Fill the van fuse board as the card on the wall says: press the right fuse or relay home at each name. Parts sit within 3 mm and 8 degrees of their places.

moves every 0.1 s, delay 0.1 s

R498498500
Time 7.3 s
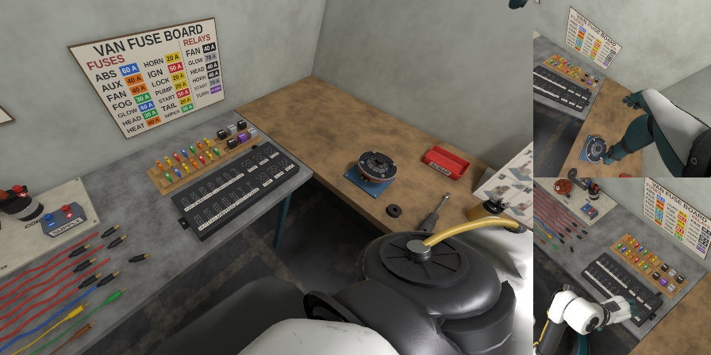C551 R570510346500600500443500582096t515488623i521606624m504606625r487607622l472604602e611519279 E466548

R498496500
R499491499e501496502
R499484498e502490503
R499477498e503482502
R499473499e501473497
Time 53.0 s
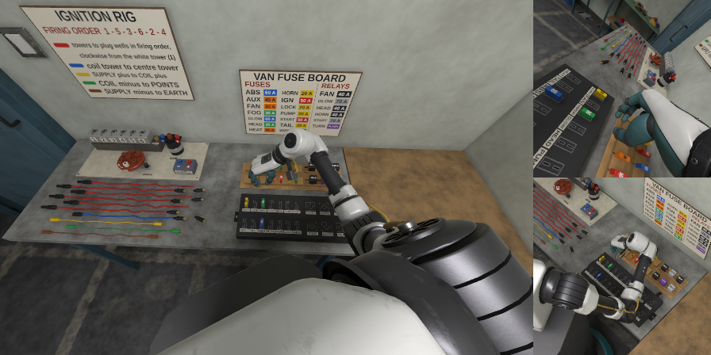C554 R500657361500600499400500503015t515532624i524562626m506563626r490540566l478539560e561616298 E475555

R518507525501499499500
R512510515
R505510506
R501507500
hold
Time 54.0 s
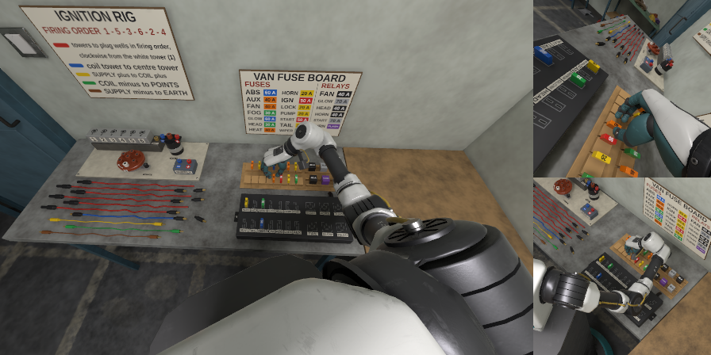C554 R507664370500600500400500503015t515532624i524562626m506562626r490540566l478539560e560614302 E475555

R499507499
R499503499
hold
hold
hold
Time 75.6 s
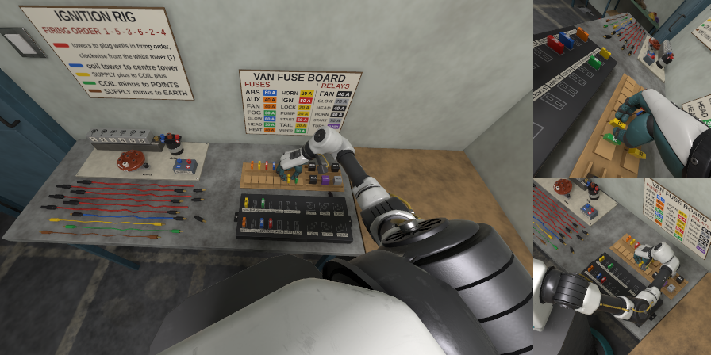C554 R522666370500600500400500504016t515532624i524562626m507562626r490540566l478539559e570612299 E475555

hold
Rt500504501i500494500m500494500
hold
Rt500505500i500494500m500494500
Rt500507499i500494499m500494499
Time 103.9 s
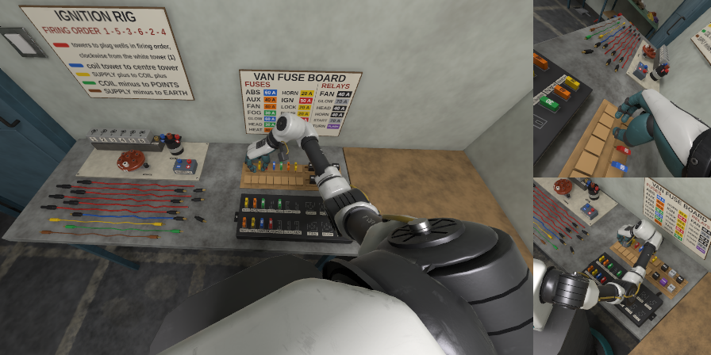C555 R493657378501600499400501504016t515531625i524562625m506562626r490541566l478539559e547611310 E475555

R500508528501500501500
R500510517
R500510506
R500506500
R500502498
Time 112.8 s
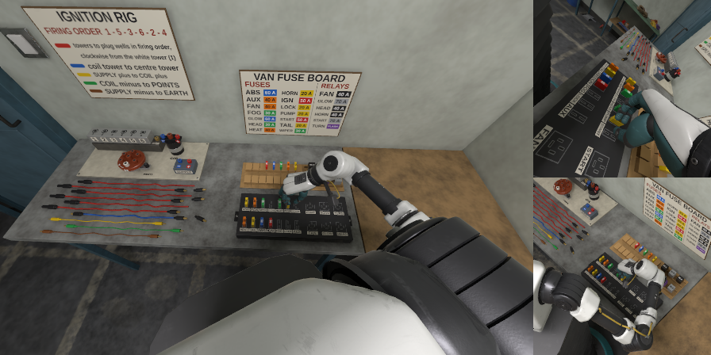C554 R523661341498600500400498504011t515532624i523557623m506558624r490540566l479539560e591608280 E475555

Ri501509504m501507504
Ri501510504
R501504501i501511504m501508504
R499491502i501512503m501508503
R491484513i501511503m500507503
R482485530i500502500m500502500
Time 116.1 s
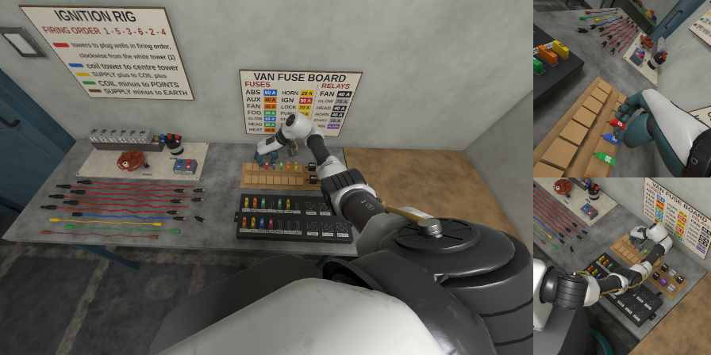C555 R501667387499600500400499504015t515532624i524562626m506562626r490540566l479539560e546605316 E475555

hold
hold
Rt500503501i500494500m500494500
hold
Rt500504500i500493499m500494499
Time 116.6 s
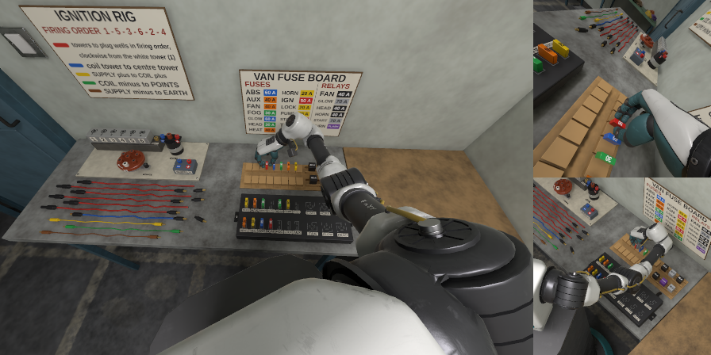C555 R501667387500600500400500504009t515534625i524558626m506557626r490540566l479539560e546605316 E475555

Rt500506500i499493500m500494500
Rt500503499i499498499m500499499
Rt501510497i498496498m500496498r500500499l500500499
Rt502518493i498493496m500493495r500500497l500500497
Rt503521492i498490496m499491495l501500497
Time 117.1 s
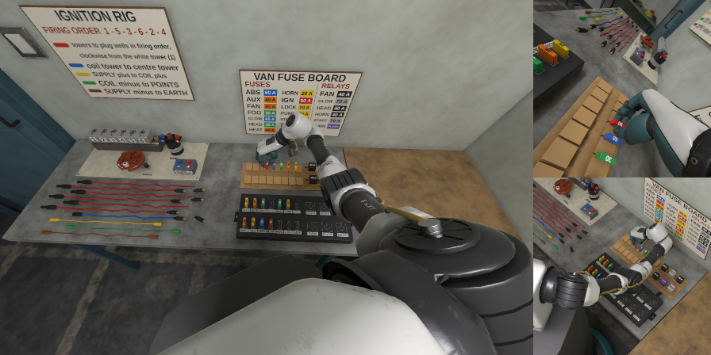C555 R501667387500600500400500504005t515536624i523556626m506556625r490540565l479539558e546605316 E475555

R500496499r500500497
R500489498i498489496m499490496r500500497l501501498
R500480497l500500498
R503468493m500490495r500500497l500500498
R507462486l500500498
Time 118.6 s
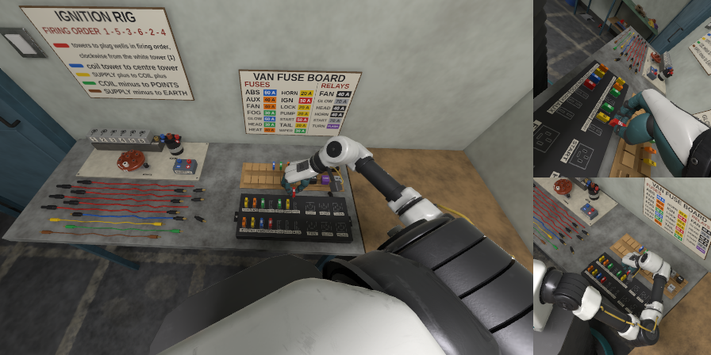C554 R525653343499600500400498505004t515537624i524555626m507555625r490542556l478542551e595602283 E475555

R505515488
R501512496
R499507500
hold
hold
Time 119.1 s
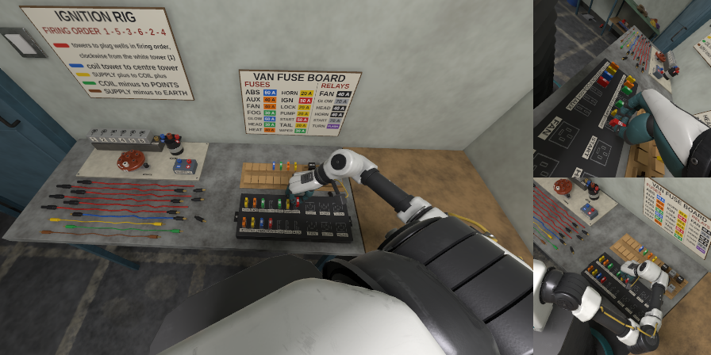C554 R527659340498600500400498505004t515537624i524555626m507555625r490542556l478542551e596603279 E475555

hold
hold
hold
R498499501
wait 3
R499500500
R498502500
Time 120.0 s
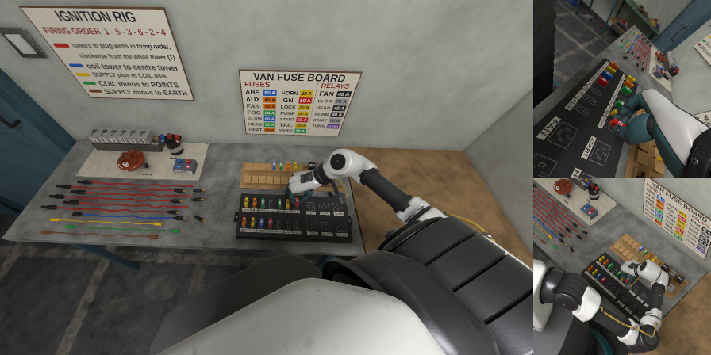C554 R527659340498600500400498505004t515537624i524555626m507555625r490542556l478542551e596603279 E475555

R498503500
R499504500
R499505500
R499505500
R499505500
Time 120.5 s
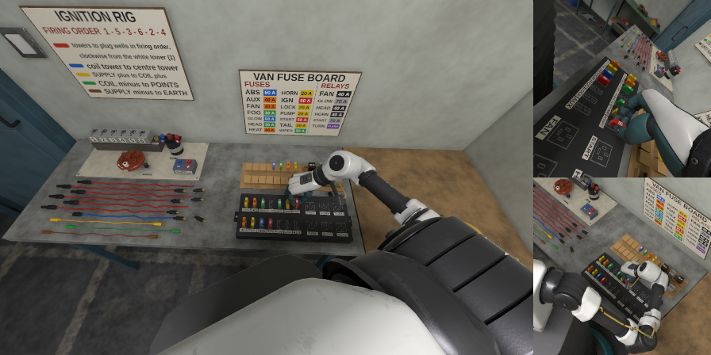C554 R527661340498600500400498505004t515537624i524555626m507555625r490542556l478542551e594605279 E475555

R499506499
hold
R500503500
hold
hold
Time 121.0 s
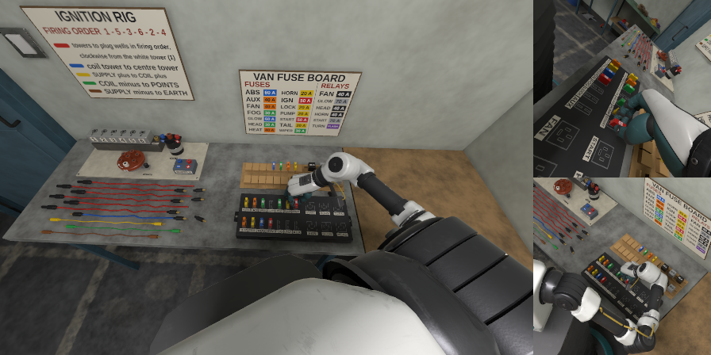C554 R527662340498600500400498505003t515537624i524555626m507555625r490542556l478542551e594606279 E475555

R499500500t502515495i498492497m499493497r500501500
R499499500t501505499i499497499m500497499
R499499500t500499500i500501500m500501500r500499500
Rt500497500i500503500m500503500r500499500
Rt500496500i500505500m500505500
R499498500
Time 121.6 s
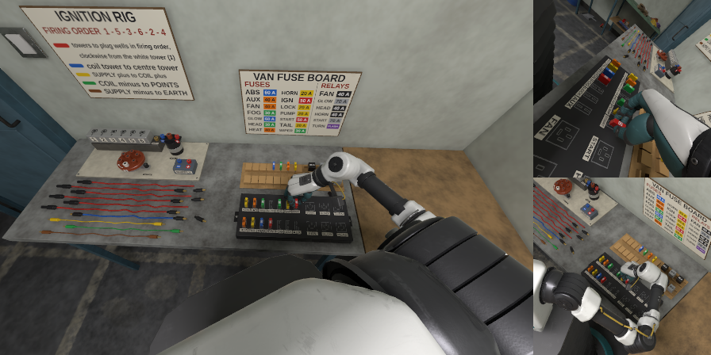C554 R527662340498600500400498505008t515534625i524557626m507557625r490541556l478542551e594605279 E475555

R499490500500500499500t500499500m500503500
R500483499m500503500
R505484499i500502500r500500503l500499503
R511491499m500501500r500499503
R510498499i500501500r500499507l501498506
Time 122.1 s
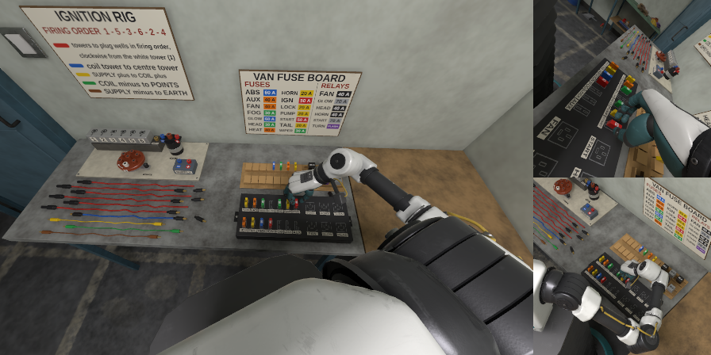C554 R528657340499600500400499505015t515532624i524562626m507562625r490541558l478541552e599600280 E475555

R505504499l500499503
R501506499r500500504l500500503
R499507499r500500502l500500502
R499509500r500500502
R500512501i500501500
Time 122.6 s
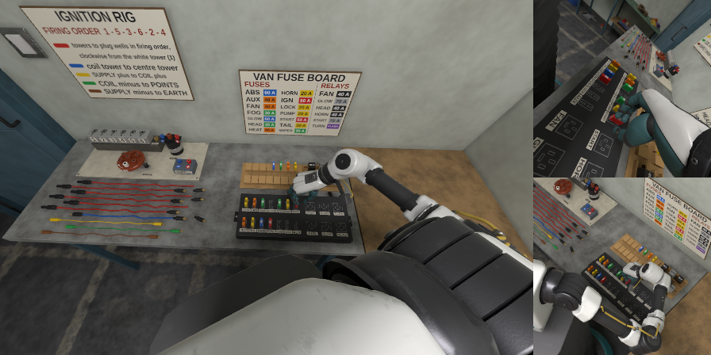C554 R530659340498600500400498505014t515532624i524561625m507561625r490540565l478540558e598601279 E475555

R502514501l501500501
R503516501500500498500i500503501
Ri500504502m500503502l500499501
R502512501i501506502l500499501
Rm500505503
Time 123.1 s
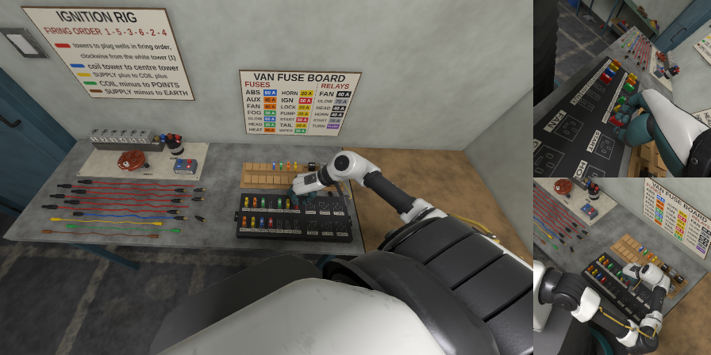C554 R530661340497600500400497504012t515532624i523558624m506559624r490540566l478539559e597602280 E475555

Ri501507503
Ri501508503m500506503
R502504501i501509504m500507504
R499490502i501510504
R492483513500500498500i501509503m500506503
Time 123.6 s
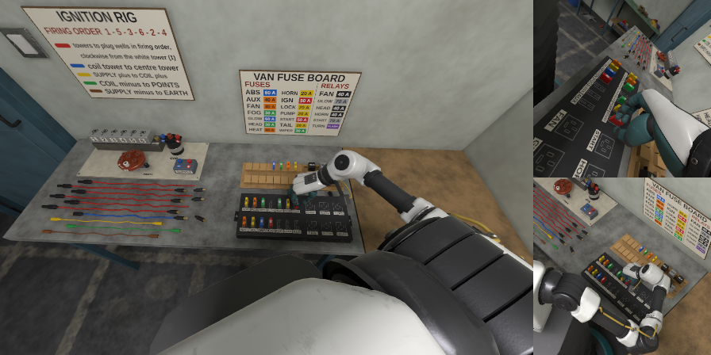C554 R530659340499600500400499505017t515532624i524565627m506564627r490540566l478539560e598601280 E475555

R482485530i500501500m500501500
R476493543i500496498m500497498
R474498549i500495498m500496498
R474500552
R475501552
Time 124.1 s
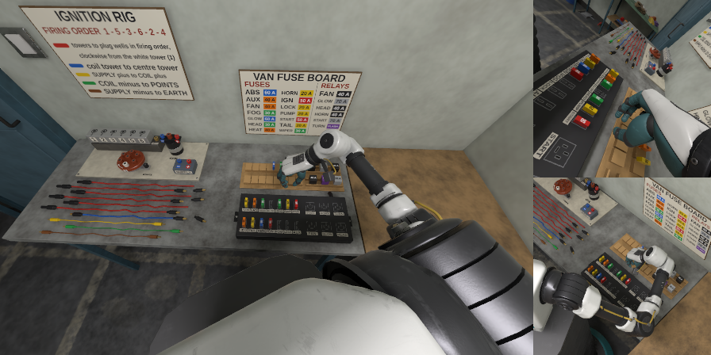C554 R520656361499600499400499504016t515532624i524563626m506562626r490540566l478539560e577611294 E475555

R476500551
R477500549
R480502541
R484506532
R490509520
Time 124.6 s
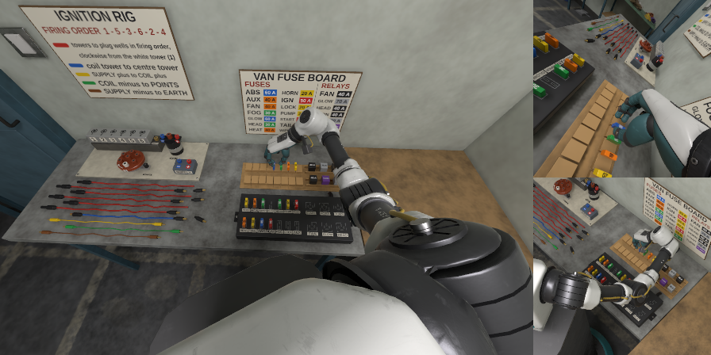C555 R509659384499600499400500504015t515532624i524562625m506562625r490540566l478539560e555606313 E475555

R495510508501499500500
R499507500
hold
hold
R500499499
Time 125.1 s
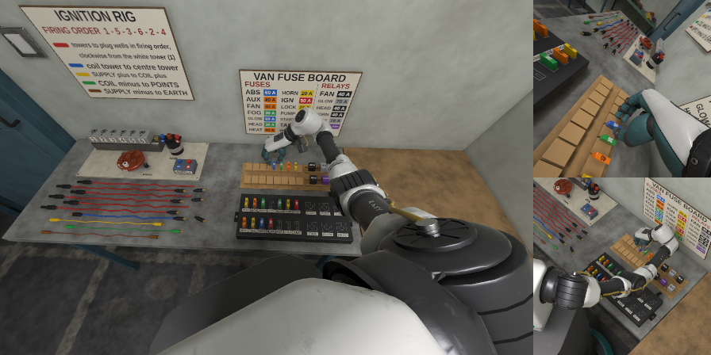C554 R508662386499600500400499503015t515532624i524562625m506562625r490540566l478539560e552605315 E475555

hold
hold
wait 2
R500497498
hold
hold
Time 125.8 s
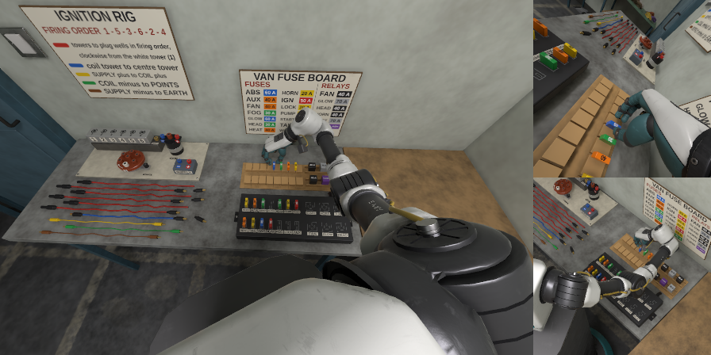C555 R508662386499600500400499503015t515532624i524562625m506562625r490540566l478539560e552605315 E475555

R500498498
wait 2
R499503499
R499509499500501499500
R499510499
R499507499
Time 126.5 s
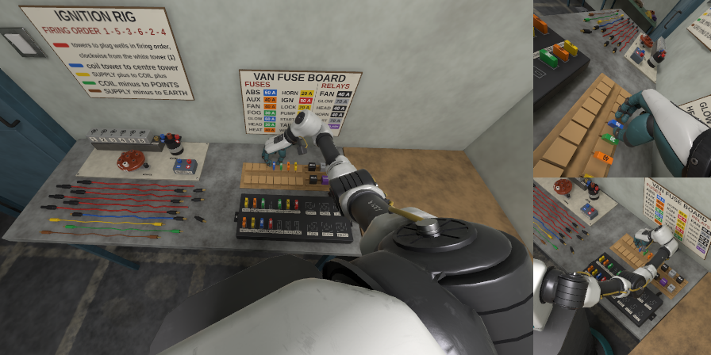C555 R508665386500600499400500504015t515532624i524562625m506562625r490540566l478539560e551605315 E475555

R500503499501500500500
hold
hold
hold
hold
Rt500505500i500495500m500495500
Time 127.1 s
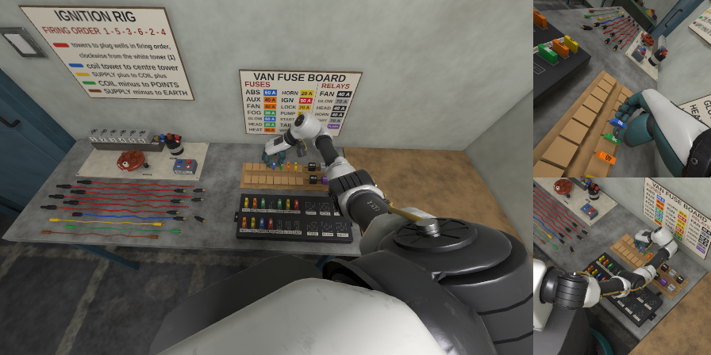C555 R508667386500600500400500504015t515532624i524562625m506562625r490540566l478539560e551605315 E475555

hold
Rt500505500i500494500m500494500
R499498498t500505500i500494500m500494500
Rt501504499i499498499m500498499
Rt501512496i498496498m500496497r500500498l500500498
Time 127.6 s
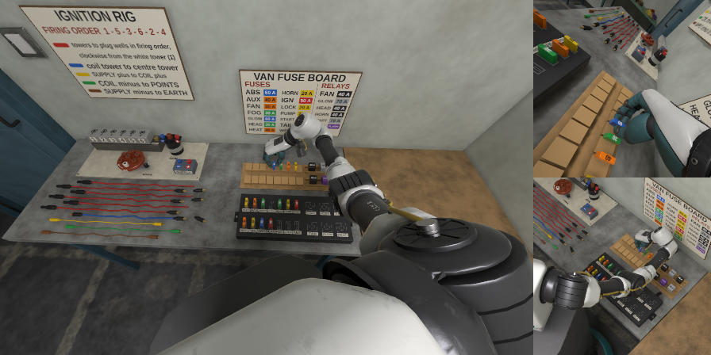C555 R508666386500600500400500504006t515535625i525556626m506556627r490540566l478539560e551605315 E475555

Rt502519492i498493496m499493495r500500497l501500497
Rt502520492i498490496m499491495r500500497
R499493499i498489496m499489495r500500497l501501497
R499484499r500500497
R500473494r500500497l501501498
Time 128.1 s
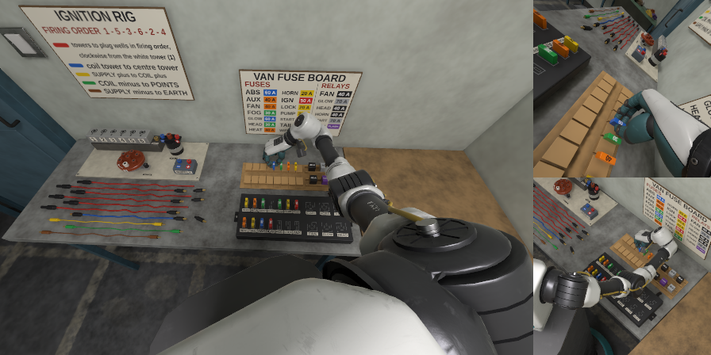C555 R508666386500600500400500504004t515538624i524557625m506557625r490540562l479539556e551605315 E475555

R499463486m500490495r500500497l500500498
R498466471
R496479454r500501497l500500498
R496493442499500501500
R495498439
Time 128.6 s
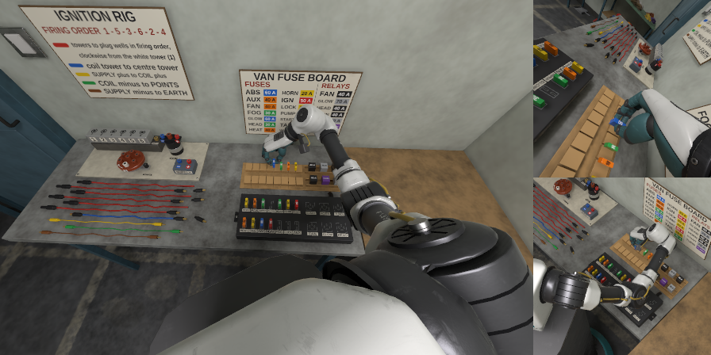C555 R507652372500600501400500504004t515538624i524556625m507556625r490541558l479540553e564612302 E475555

R495499441499501501500r500501499l500501499
R495499441
R496503449
R496510462r499501499l500501499
R497514477
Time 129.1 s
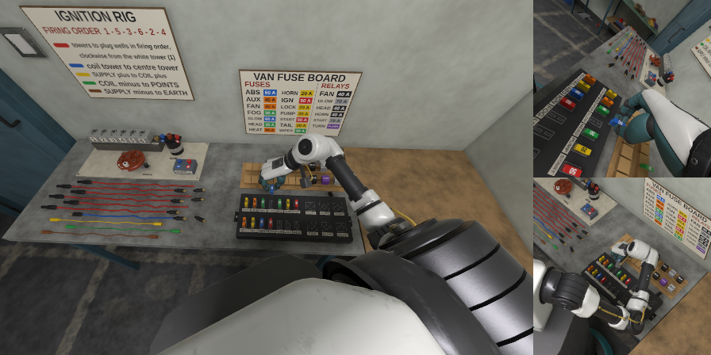C554 R505653346499600500400499505004t515538624i524556625m507556625r490542556l478541551e574616287 E475555

R498514490
R499510498
hold
hold
hold
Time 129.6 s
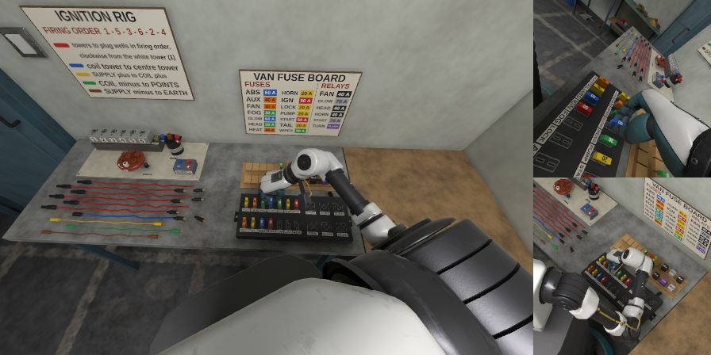C554 R505659340499600500400499505004t515538624i524556625m507556625r490542556l478542551e575618281 E475555

hold
hold
R499499500
R498499501
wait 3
R500501500500499501500
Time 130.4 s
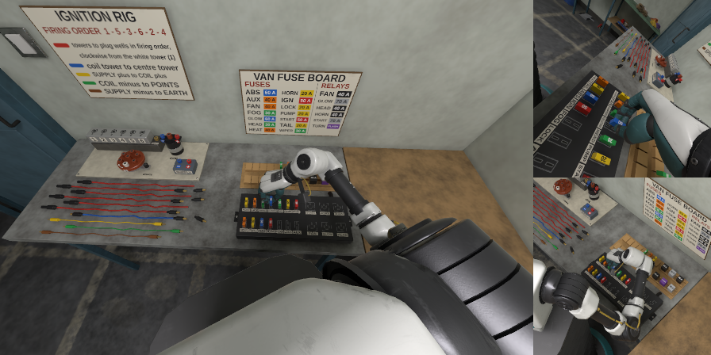C554 R504659341499600500400499505004t515538624i524556625m507556625r490542556l478542551e574618281 E475555

R501502500
R501503500500499501500
R500503499
R499505499
R498506499
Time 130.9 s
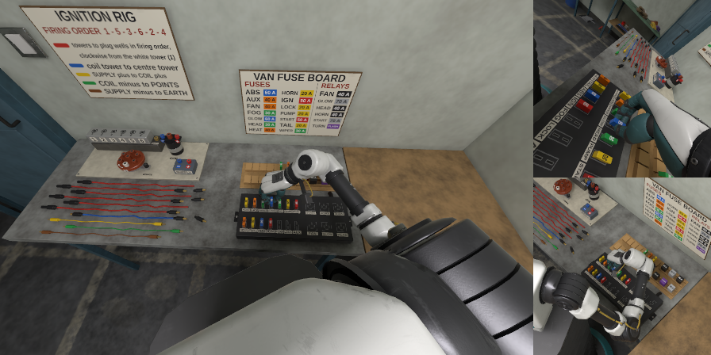C554 R505661341497600500400497504004t515538624i524556625m507556625r490542556l478542551e574619281 E475555

R499506500
R500505500
R499504500
hold
hold
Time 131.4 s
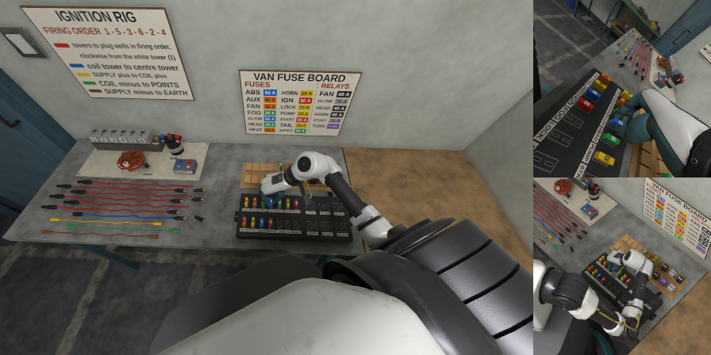C554 R504662341497600500400497504004t515538624i524556625m507556625r490542556l478542551e573619281 E475555

hold
R499501500t501510497i499495499m499495498
R499499500t499500500i500499500m500499500
Rt500498500i500502500m500502500
Rt500496500i500504500m500504500
Ri500505500m500504500
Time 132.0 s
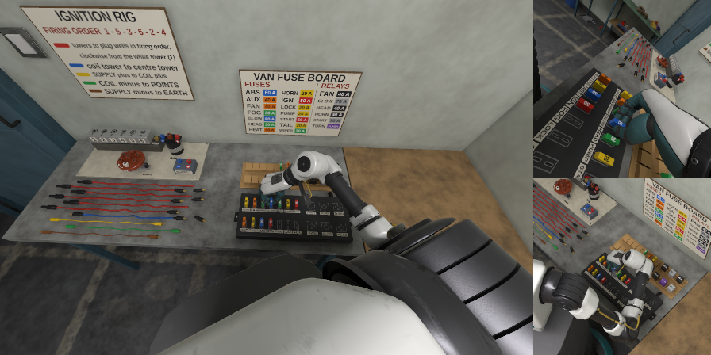C554 R505662341497600500400498504009t515535624i524558626m507558625r490542556l478542551e574619280 E475555

R499497499i500503500
R499491499m500503500
R500484499500501499500
R505485499500501498500t500499500r500500503l500498504
R510491498500500498500r500499503l500499503
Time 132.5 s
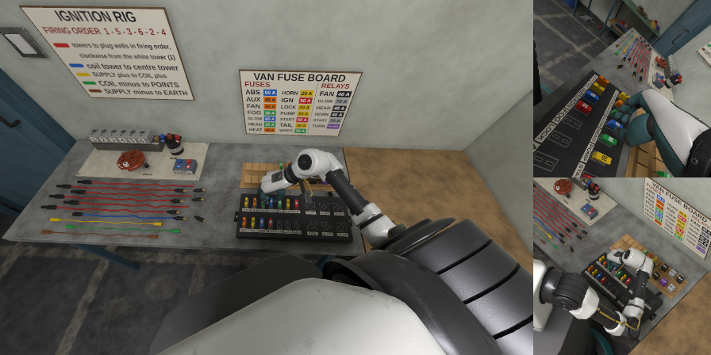C554 R506658341499600500400499505014t515533624i524561626m507562625r490542556l478541552e576618281 E475555

R509499498r500498507l501498506
R505503499r500500504l501500503
R502506499r500500503l500500503
R500507500r500500502l500500502
R499509500i500501500r500500502
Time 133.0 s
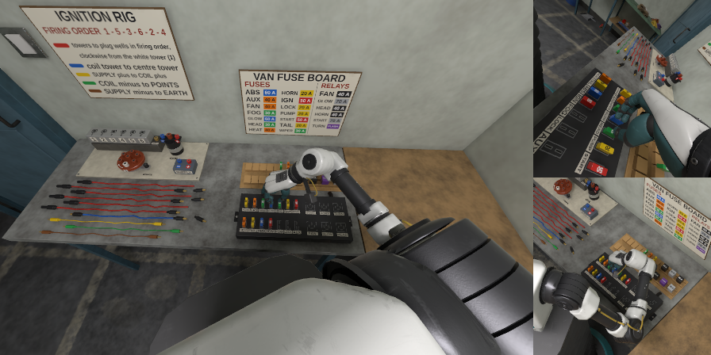C554 R508659341499600500400499504014t514532624i524560625m507561625r490541563l478540557e578616281 E475555

R500512500r500500502
R500513501500500496500i500504501m500501501l501500501
R500513501500501493500m500502502
R500513501i500505501r500499501
R501513501i501505502
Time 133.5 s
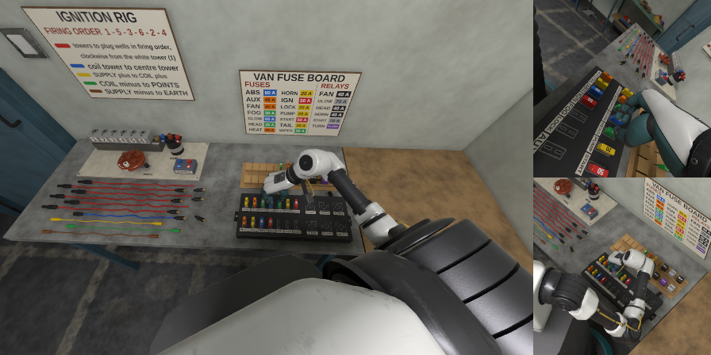C554 R508660341503600501400503505013t515532624i523559624m506560625r490541565l479540559e576618282 E475555

R502513501499500498500t500499500m500503501
Ri501506502m500503502
R502513501i501507502m500504502
hold
R501505501t500500501i501508503
R500492501i501509503m500505503
